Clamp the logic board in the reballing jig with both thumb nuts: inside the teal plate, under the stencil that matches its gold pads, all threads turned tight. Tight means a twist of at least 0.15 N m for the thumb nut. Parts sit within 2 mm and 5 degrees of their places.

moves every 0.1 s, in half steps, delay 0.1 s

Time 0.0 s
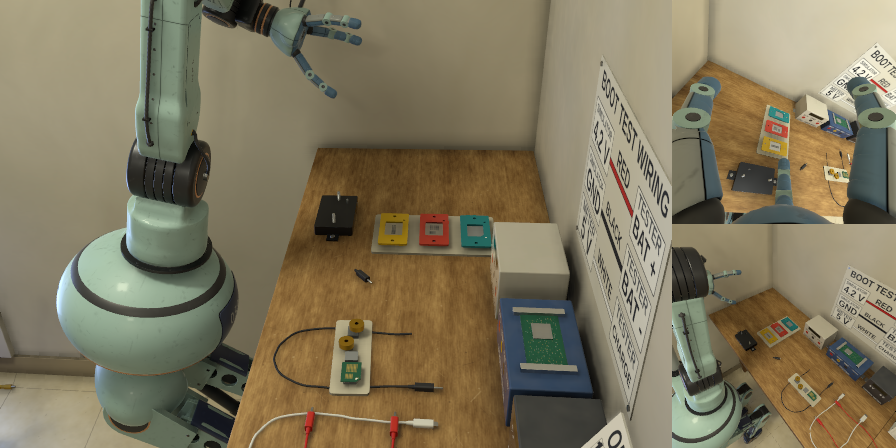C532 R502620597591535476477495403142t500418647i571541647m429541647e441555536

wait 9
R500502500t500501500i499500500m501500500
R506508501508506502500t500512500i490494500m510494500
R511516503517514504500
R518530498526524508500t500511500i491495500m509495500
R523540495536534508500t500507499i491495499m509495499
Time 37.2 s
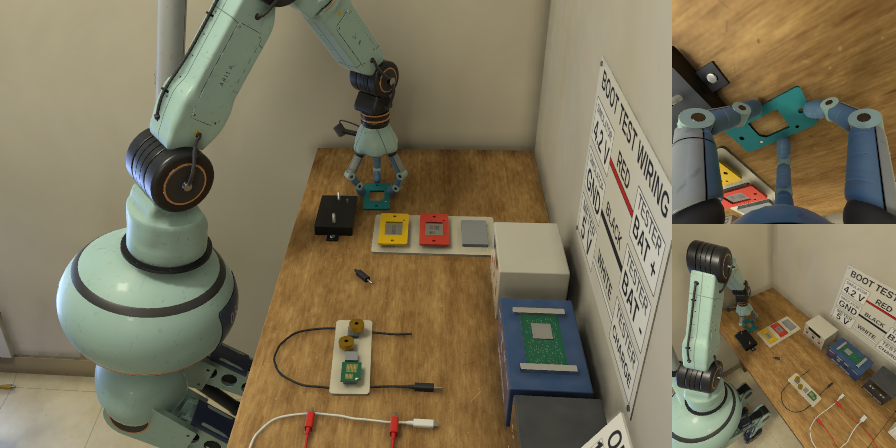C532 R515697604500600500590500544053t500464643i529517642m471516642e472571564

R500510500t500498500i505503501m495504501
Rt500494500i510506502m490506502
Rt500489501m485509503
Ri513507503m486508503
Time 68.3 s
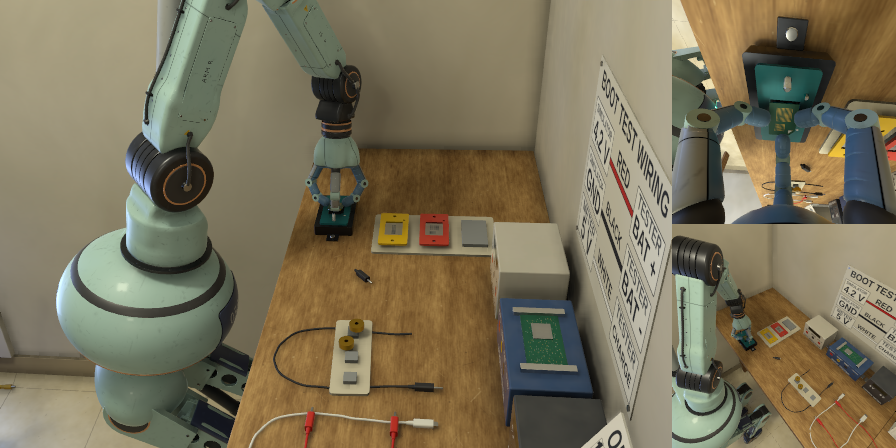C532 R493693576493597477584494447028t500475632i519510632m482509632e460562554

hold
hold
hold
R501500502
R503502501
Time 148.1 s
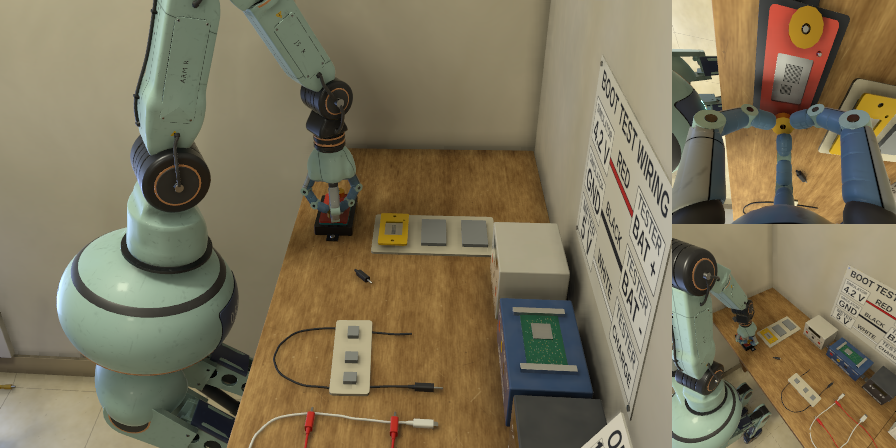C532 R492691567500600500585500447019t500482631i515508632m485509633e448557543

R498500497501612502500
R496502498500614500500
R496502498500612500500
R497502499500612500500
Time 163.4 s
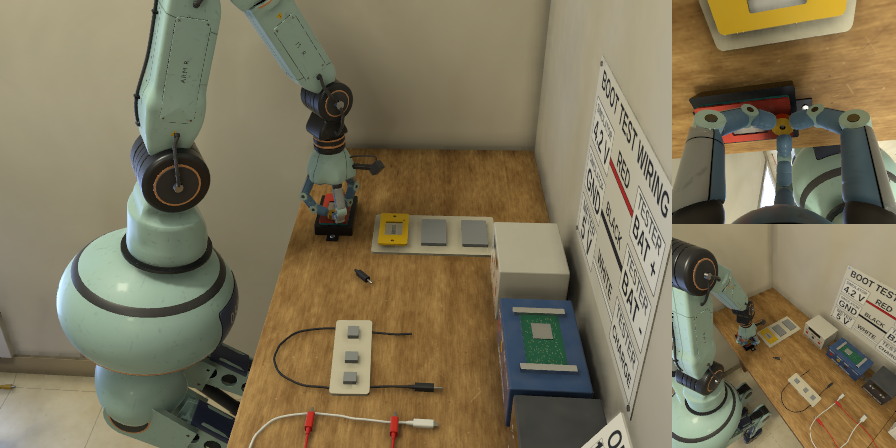C532 R492692567500600500429500429019t500482631i515507632m485509632e449557543

Rt500503499i492499496m506496496
R498500501500496500500t500501500i497499499m502499499
R498500501500492500500t500499500i501501500m499501500
R498502501500484500500t500496500i503502500m497502500
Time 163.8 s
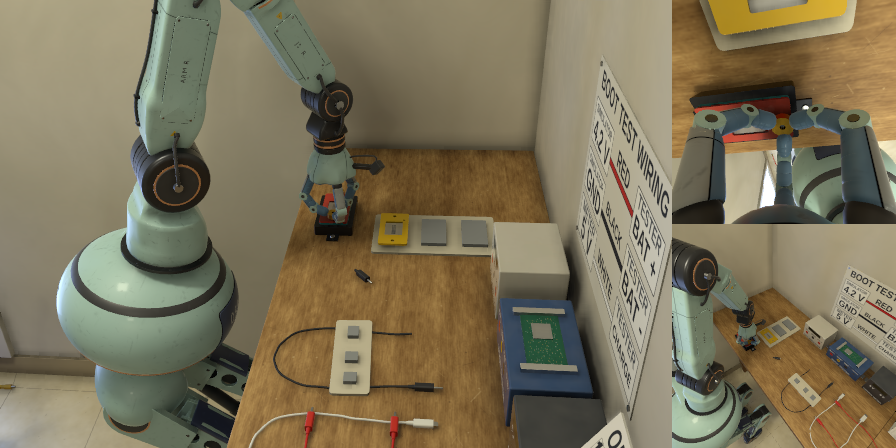C532 R492692567500600501430500428019t500482632i515507632m485509632e449557543

R498502501500468500500i503502500m497502500
R500500500497434499500t500497500
R500500500497402499500t500499500
R500500500500390500500i502502500m499500500
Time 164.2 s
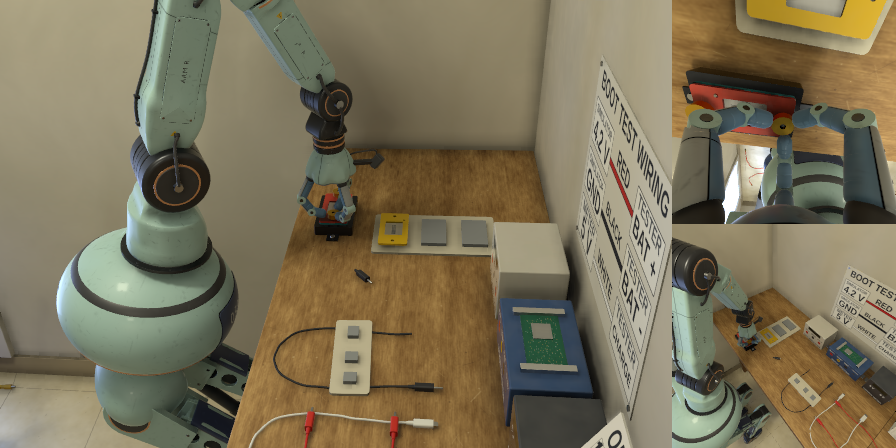C532 R492692567500600500462500407026t500478632i518509632m482511632e449557543

R500500500500388500500t500500501m499500500
R500500500500386500500
R500500500500384500500i501501501
R502500499500386500500
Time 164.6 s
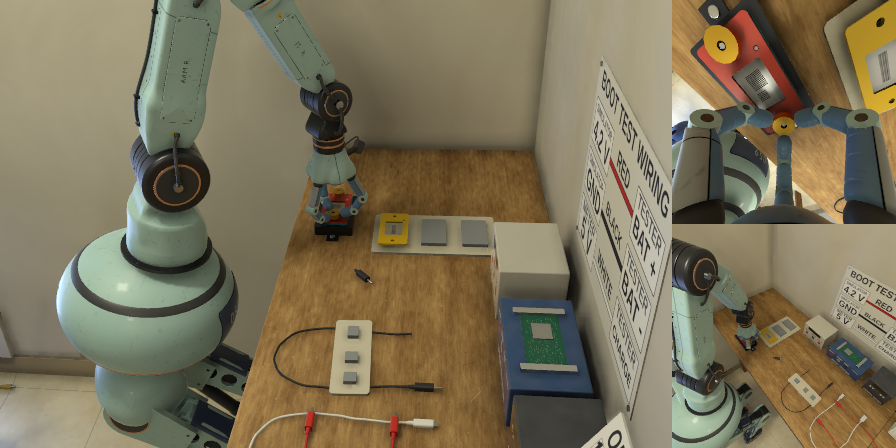C532 R492692567500600500546500411028t500478632i519510632m481511632e449557543

R500500500499388498500t500499500
R500500500499386498500i500501500
R500500500498386501500
R500500500498386501500
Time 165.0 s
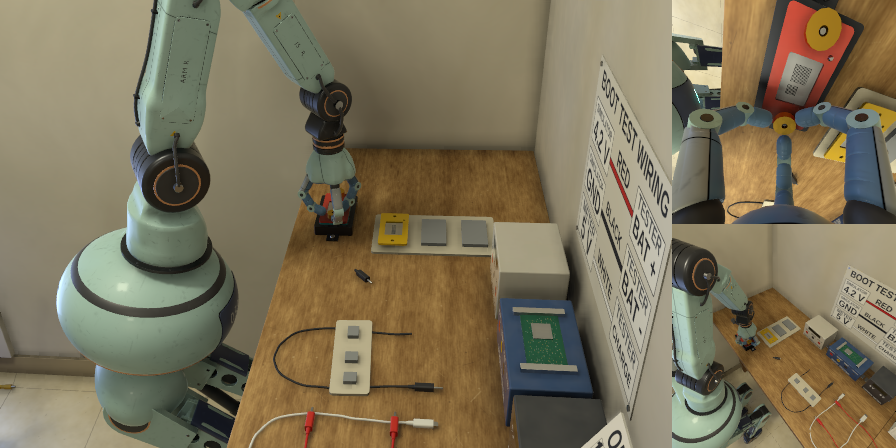C532 R492692567500600500597500477029t500477632i520511633m481511632e449557543

R500500500500386500500
R500500500500386500500
R500500500499386498500
R500500500499386498500
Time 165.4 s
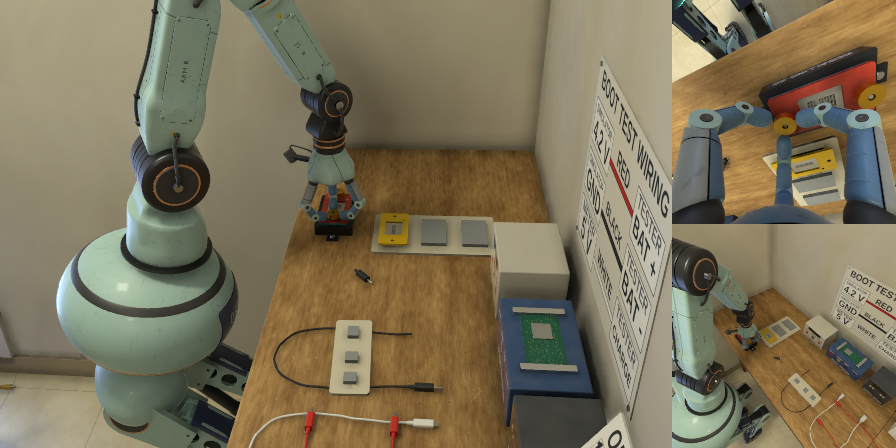C532 R492692567500600500580500560029t500477632i519512633m481511632e449557543

R500500500497386499500
R500500500498386501500
R500500500500388500500
R500500500499388498500
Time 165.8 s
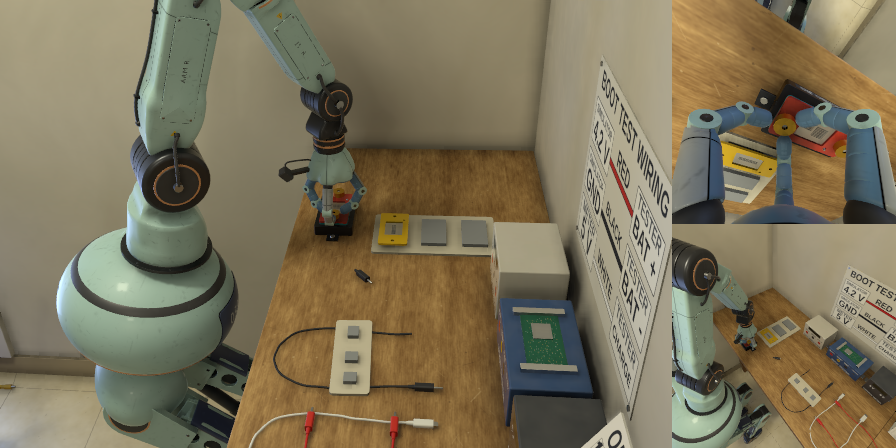C532 R492692567500600500506500600029t500477632i519512633m481511632e449557543

R500500500499386498500
R500500500498388501500
R500500500498388501500
R500500500499386498500
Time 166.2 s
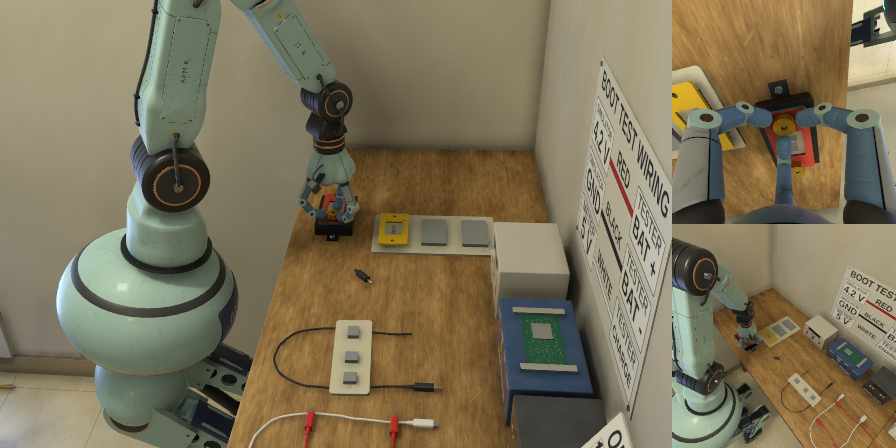C532 R492692567500600500428500569029t500477632i519512633m481511632e449557543

R500500500499388498500
R500500500500386500500
R500500500500394500500
R500500500499436498500
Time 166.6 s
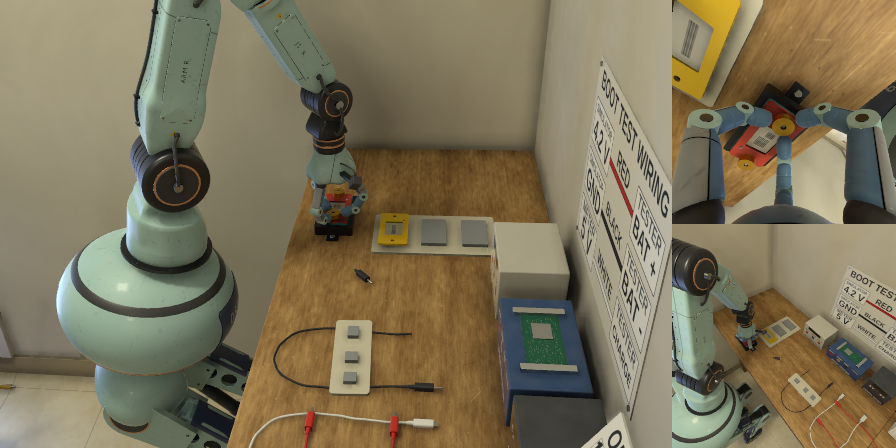C532 R492692567500600500401500490029t500477632i519512633m481511632e449557543

R500500500500478500500
hold
hold
R500500500500502500500t500505500i496497500m504497500
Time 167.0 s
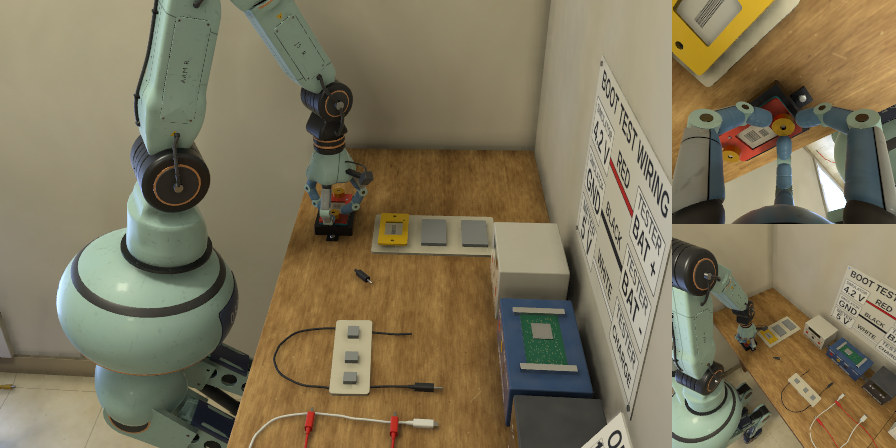C532 R492692567500600500404500471029t500477632i519512633m481511632e449557543

R500500500500504500500
R500500500500506500500t500505500i496497500
R500500500500508500500t500499500i495497500m501500500
R499500498500520500500i495498500
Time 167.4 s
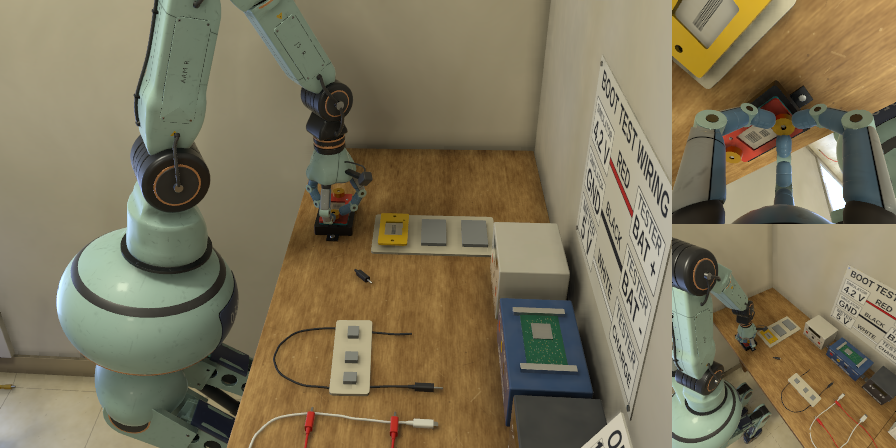C532 R492692567500600500403500475021t500481633i516509633m483510633e449557543

R499500498500538500500t500501499i498499498m503498498
R500500500500570500500t500504498i495498496m506496496
R501500502500598500500t500505497i494498495m508495495
R501500502500610500500t500505497i493497495m508495495
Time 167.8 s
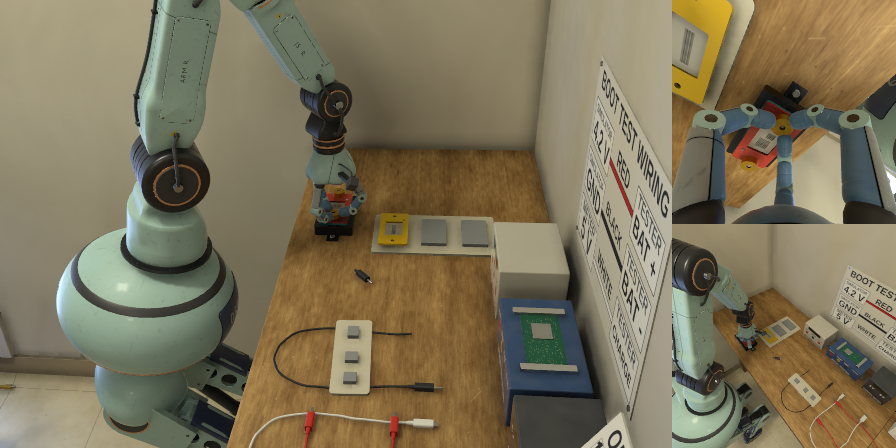C532 R492692567500600500401500516019t500482632i514507632m484510632e449557543

R501500502500612500500i492497495m508494495
R503500501501614502500
R502500499503614501500
R502500499502612499500
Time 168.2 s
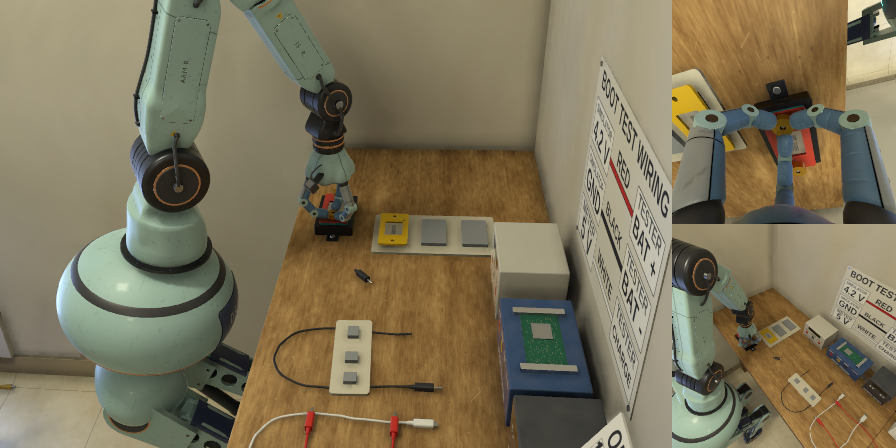C532 R491692567500600500447500585019t500482631i514507632m485510632e449557543

R502500499500614500500t500504498m509493494
R503500498501612502500
R503500498501614502500
R502500496500614500500i491496494m508493494
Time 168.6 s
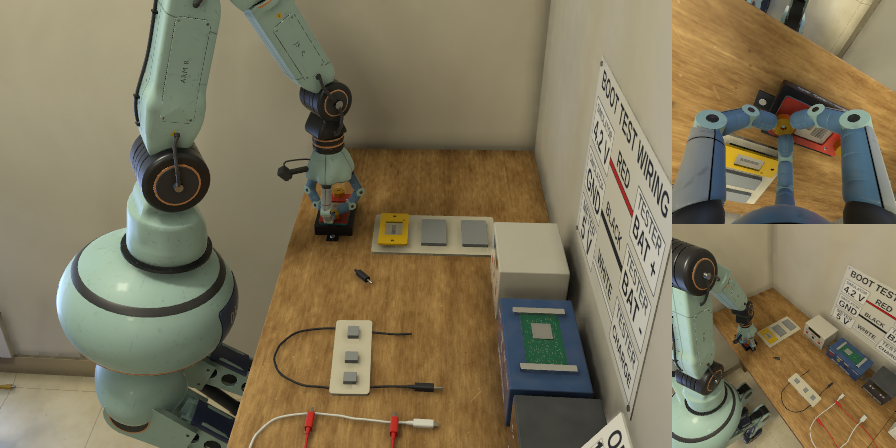C532 R492692567500600500530500595019t500483631i515508632m485511632e449557543

R502500496500612500500
R501500497502614499500
R501500497503614501500
R500502496503612501500i489497494
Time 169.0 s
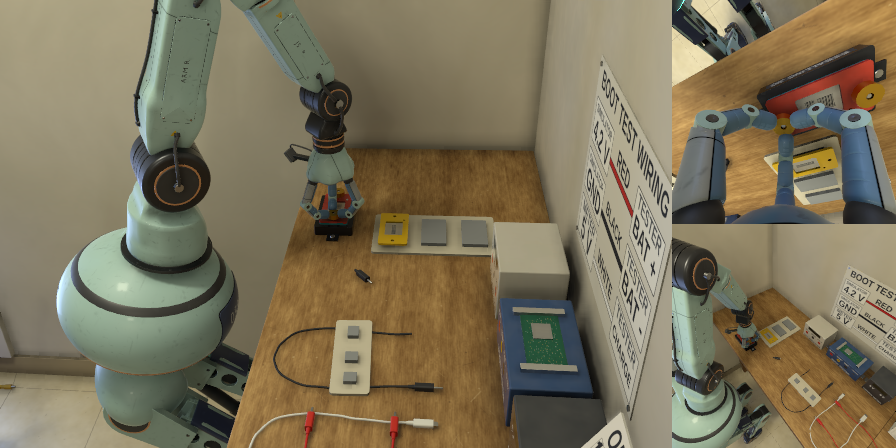C532 R492692567500600500592500538019t500483631i516507632m486511632e449557543

R500502496500612500500
R500500496500612500500
R500500496501614502500
R498502497503614501500
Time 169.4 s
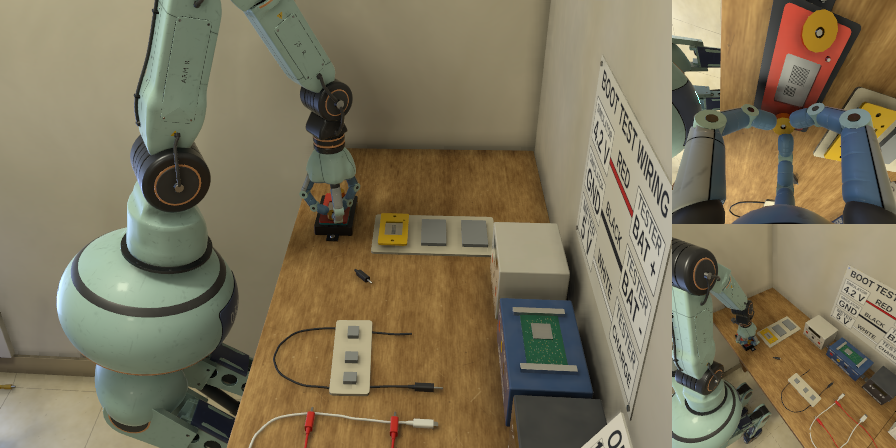C532 R492692567500600500589500455019t500482631i516507632m486510632e449557543

R498502497500612500500
R498502497500614500500
R498502497500614500500
R498502497500614500500
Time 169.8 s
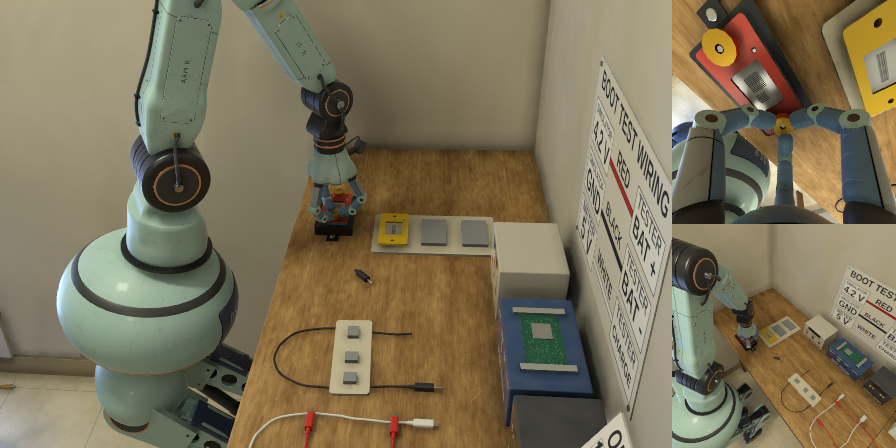C532 R492692567500600500524500403019t500482631i515507632m486510632e449557543

R497502499501614502500
R497502499502614499500
R497500499500604500500
R497500499500564500500
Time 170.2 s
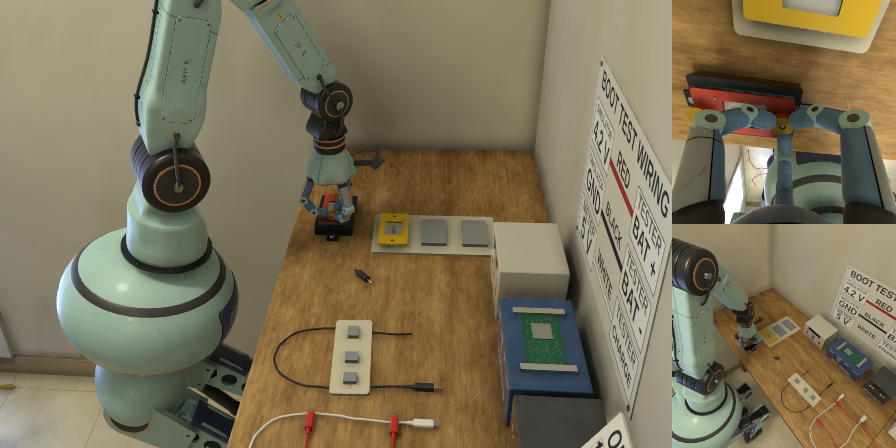C532 R492692567500600500442500418019t500482632i515507632m485510632e449557543

R500502500500524500500
hold
hold
R498500501500496500500t500502499i495499497m504497498
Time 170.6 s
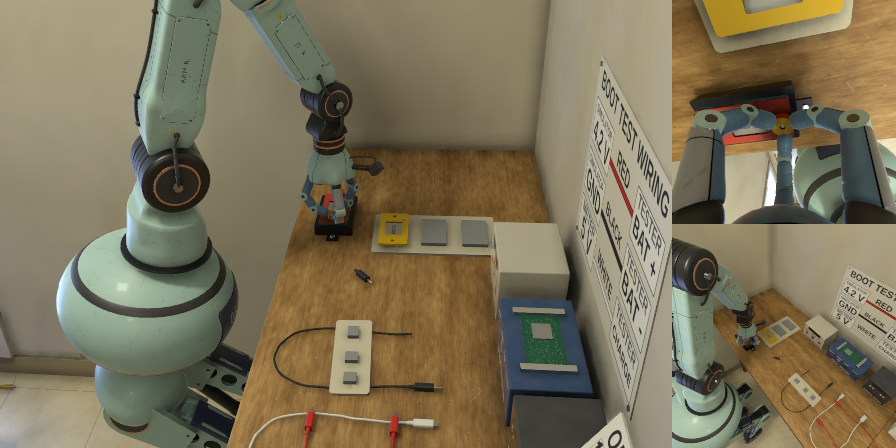C532 R492692567500600500427500431019t500482632i515507632m485510632e449557543

R498500501500492500500t500499500i500499500m501500500
R500502500500484500500t500498500i502501500m498501500
R500502500498468501500t500496500i504502500m496502500
R500500500498434501500m497502500
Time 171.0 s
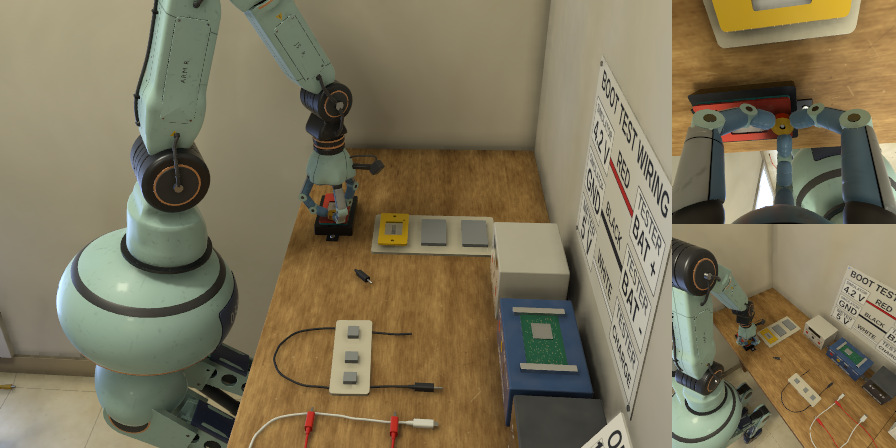C532 R492692567500600500434500425021t500480632i516507632m484510632e449557543

R500500500500402500500
R500500500499388498500i502502500m499501500
R500500500499386498500m499500500
R500500500500386500500t500500501i501502500m499500500
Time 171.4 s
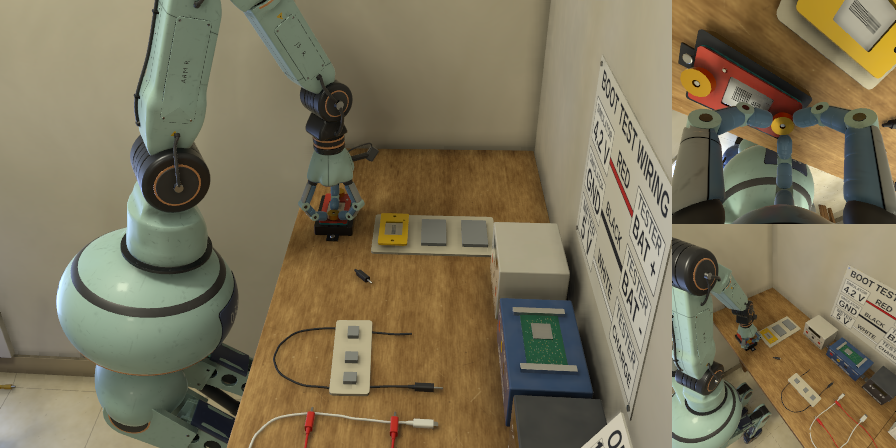C532 R492692567500600500502500400027t500477632i519509632m482512632e449557543

R500500500500386500500
R500500500500386500500
R500500500498386501500
R500500500497386499500
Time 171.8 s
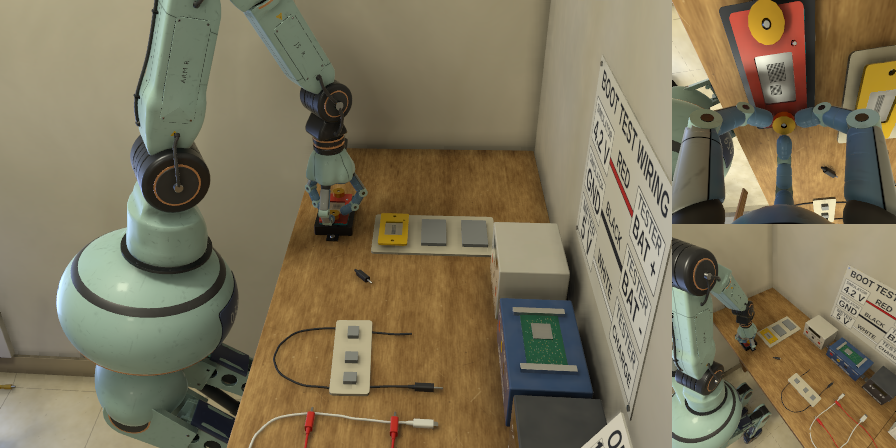C532 R492692567500600500578500437029t500477633i519511632m481511632e449557543

R500500500500386500500
R500500500500386500500
R500500500500386500500
R500500500500386500500
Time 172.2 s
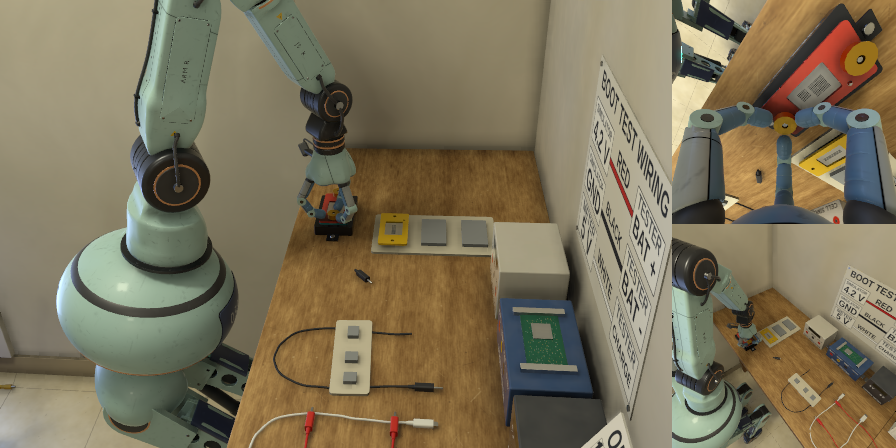C532 R492692567500600500598500520029t500478633i519511632m481511632e449557543

R500500500499386498500
R500500500497386499500
R500500500497388499500
R500500500500386500500
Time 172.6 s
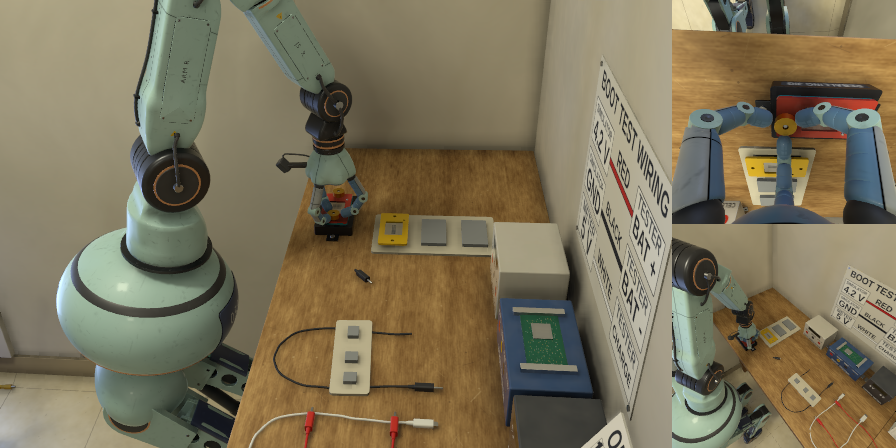C532 R492692567500600500548500588029t500478633i519511632m481511632e449557543

R500500500500386500500
R500500500497386499500
R500500500497386499500
R500500500500386500500
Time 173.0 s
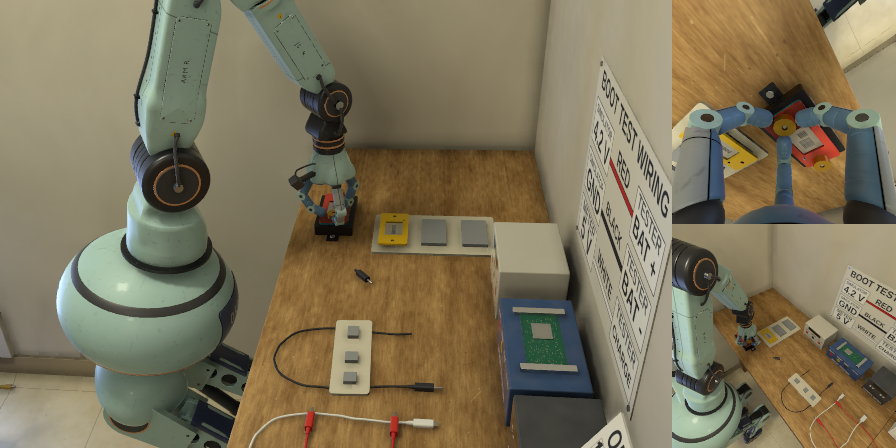C532 R492692567500600500463500593029t500478633i519511632m481511632e449557543

R500500500500386500500
R500500500499386498500
R500500500499388498500
R500500500498386501500
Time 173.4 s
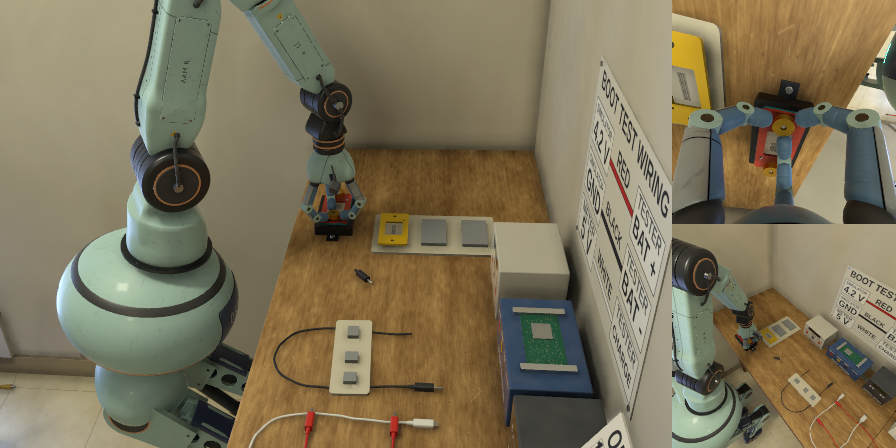C532 R492692567500600500405500532029t500478633i519511632m481511632e449557543

R500500500498392501500
R500500500500434500500
R500500500500478500500
hold
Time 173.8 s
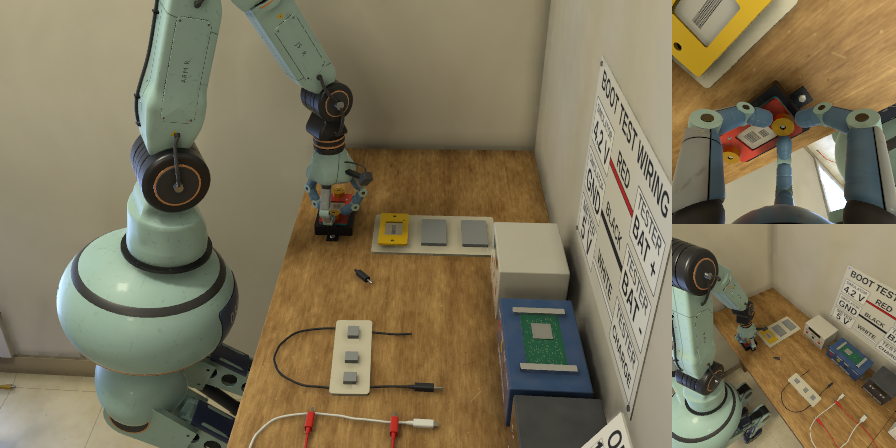C532 R492692567500600500404500471029t500478633i519511632m481511632e449557543

hold
Rt500505500i496498500m504497500
hold
Rt500505500i496498500
Rt500499500i496498500m501500500
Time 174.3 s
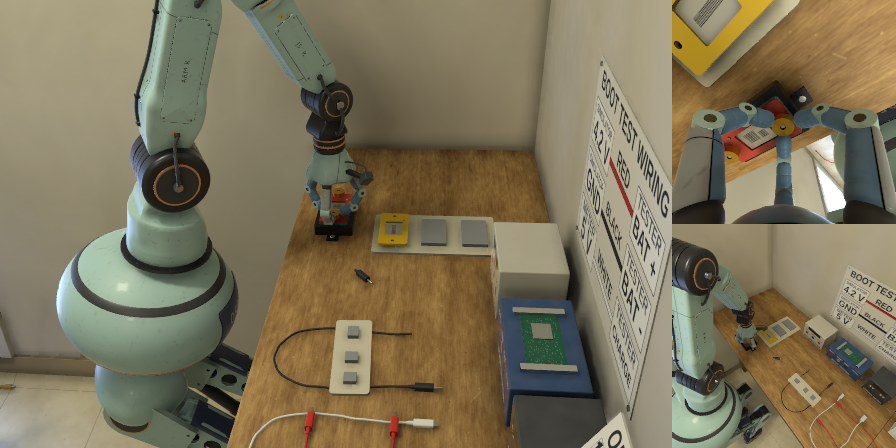C532 R492692567500600500404500471023t500481633i517510632m483510633e449557543

Ri496498500m500500499
Ri498499500
Rt500506497i494497496m508495496
Rt500510495i489494492m513493492
R500500500500524500500t500508496i492495494m510494494
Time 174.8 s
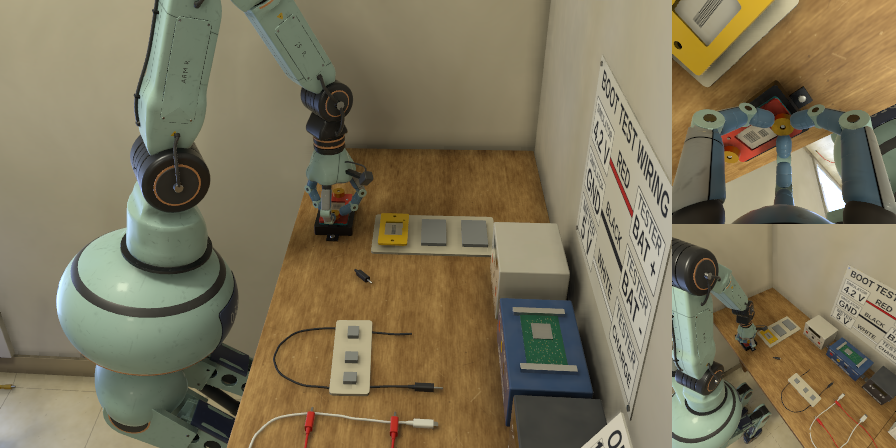C532 R492692567500600500404500471021t500480633i514508633m483510632e449557543

R500500500502568499500t500508496i490494493m511494493
R500500500502598499500t500509494i488493491m513492491
R500500500500606500500t500511493i486492489m515491489
R502500499501608502500t500512492i484491487m517490487
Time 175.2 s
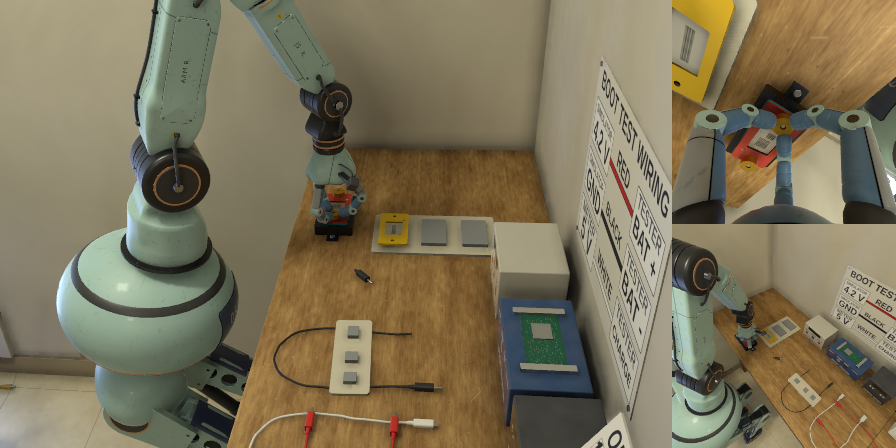C532 R492692567500600500401500515019t500482632i514508632m484509632e449557543

R502500499501608502500t500513491i483490485m519489485
R502500499500606500500t500514491i482489485
R502500499500608500500t500513491m520488484
R502500499502608499500
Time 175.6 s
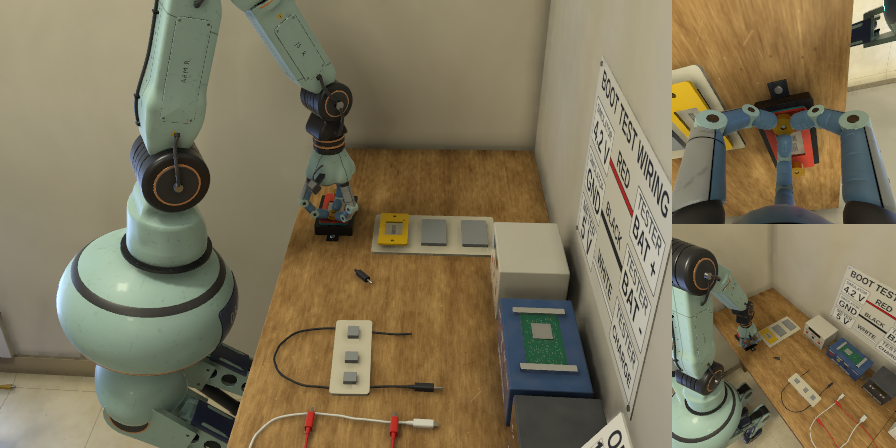C532 R492692567500600500444500583019t500483632i514508632m484510632e449557543

R502500499502606499500
R501500497501608502500
R501500497501608502500
R501500497500608500500
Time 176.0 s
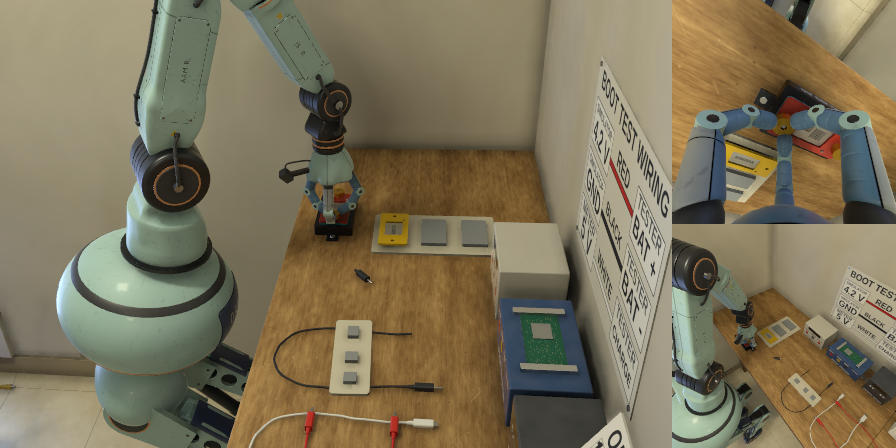C532 R492692567500600500522500597019t500483632i514508632m485510632e449557543

R501500497502610499500
R501500497503610501500
R501500497501606502500
R501500497500608500500
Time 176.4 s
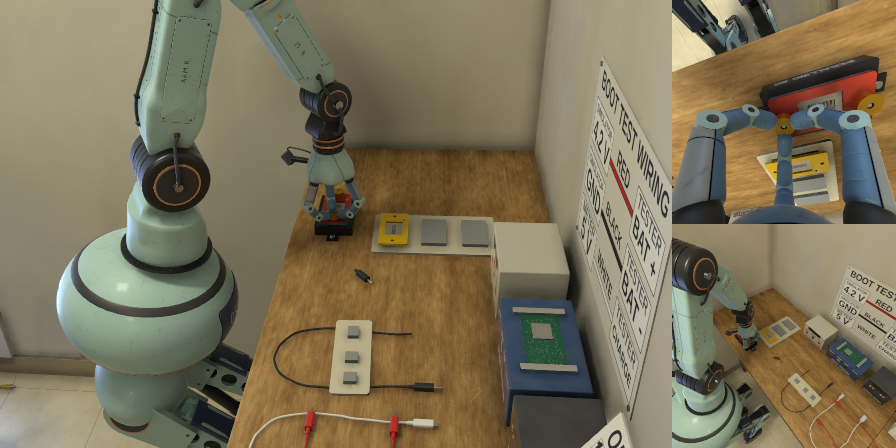C532 R492692567500600500587500549018t500483632i514508632m485510632e449557543

R500500496500608500500
R500500496501608502500i480490484m519489484
R500500496501608502500
R498500497500598500500
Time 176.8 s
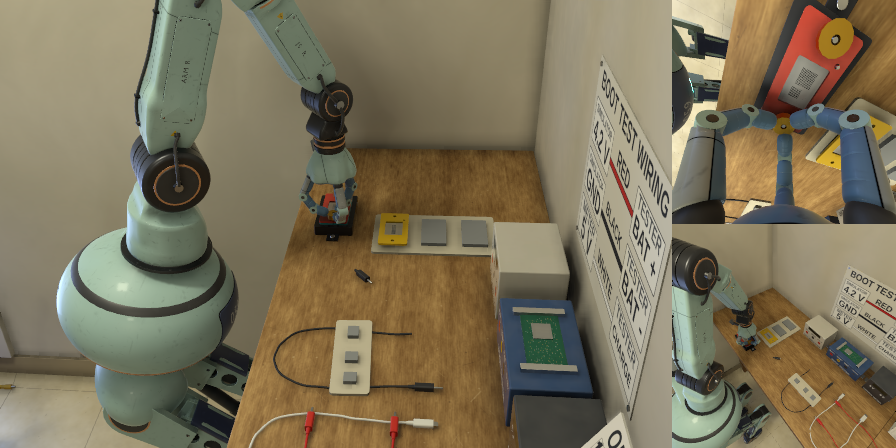C532 R492692567500600500595501469018t500482632i515507632m485509632e449557543

R498500497500586500500
R498500497500576500500
R499500498500570500500
R499500498500570500500i480492484
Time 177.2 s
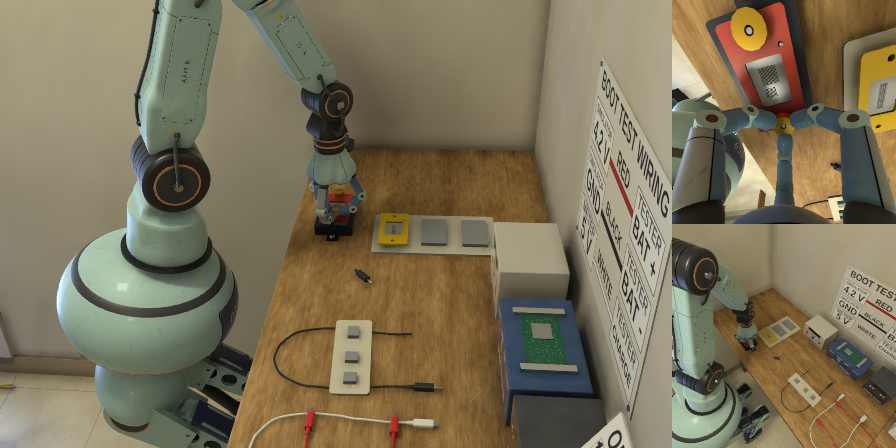C532 R492692567500600500555500416019t500482632i515507632m486509632e449557543

R499500498500572500500
R499500498500574500500
R499500498500572500500i478494483m516487484
R499502498500556500500
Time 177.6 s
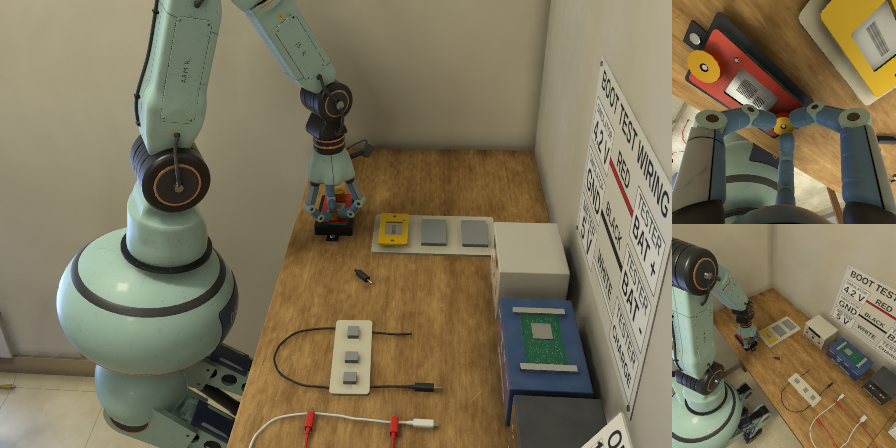C532 R492692567500600500504500400019t500482632i517505632m487511632e449557543

R499502498501528502500i476497483m515484484
hold
Ri475499483m514483484
hold
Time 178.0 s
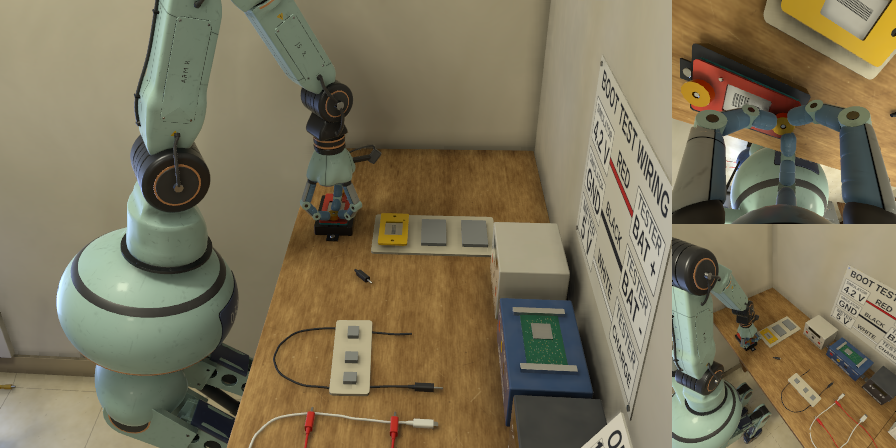C532 R492692567500600500478500402019t500483632i517503632m488513632e449557543

R499500498500514500500
R499500498500542500500i474500483m514482484
R499500498500546500500
R499500498500524500500t501513492i474501483m513481484
